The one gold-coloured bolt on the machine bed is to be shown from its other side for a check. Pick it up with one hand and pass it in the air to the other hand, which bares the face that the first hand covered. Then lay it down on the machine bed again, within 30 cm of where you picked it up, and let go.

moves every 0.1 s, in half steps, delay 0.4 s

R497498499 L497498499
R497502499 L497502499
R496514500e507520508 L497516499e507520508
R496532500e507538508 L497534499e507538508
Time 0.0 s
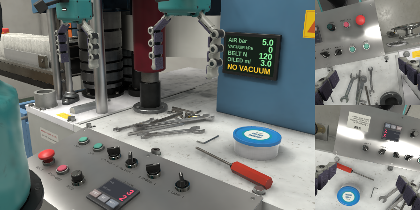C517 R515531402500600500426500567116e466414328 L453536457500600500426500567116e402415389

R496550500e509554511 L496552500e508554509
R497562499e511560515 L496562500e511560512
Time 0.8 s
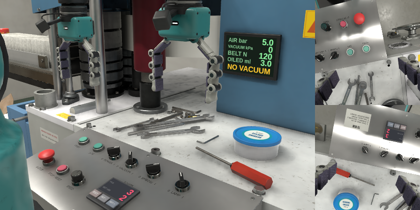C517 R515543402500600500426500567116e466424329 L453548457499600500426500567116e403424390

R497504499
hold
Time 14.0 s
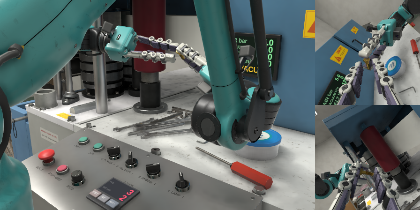C517 R522530450455474586549573548028e509469360 L511529456592512462464567435021e417452420

L497498499500500500488
hold
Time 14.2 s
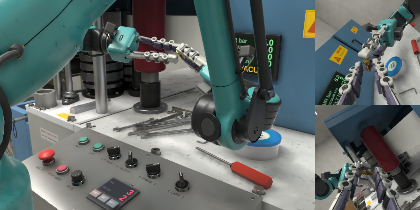C517 R522530451455474586549573548028e509469360 L513529456592512462464567435021e417452420

hold
hold
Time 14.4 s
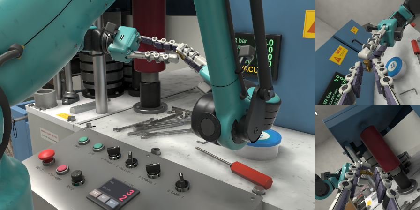C517 R522530450455474586549573548028e509469360 L513529456592512462464567435021e418452420

hold
hold
L496498500500500500495
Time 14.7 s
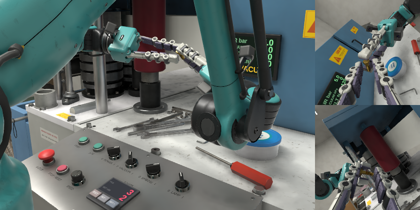C517 R522530450455474586549573548028e509469360 L513529456592512462464567435018e418452420

hold
hold
R498496501500500500515
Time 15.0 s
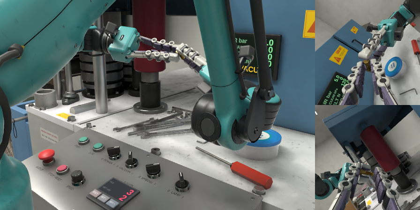C517 R521530450455474586549573548028e509469360 L513529456592512462464567435013e418452420

hold
hold
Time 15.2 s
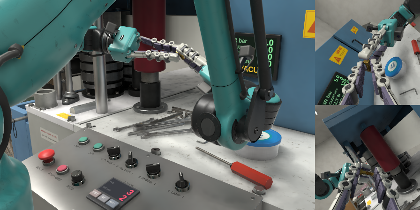C517 R521530450455474586549573548028e509469360 L513529456592512462464567435013e418452420

hold
hold
R496498500
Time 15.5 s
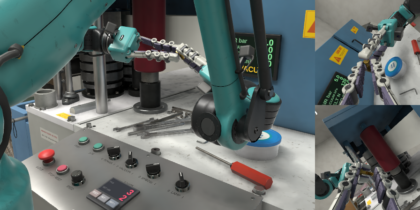C517 R521530451455474585549573548028e509469360 L513529456592511462464567435013e418452420

R496498497
R500500491
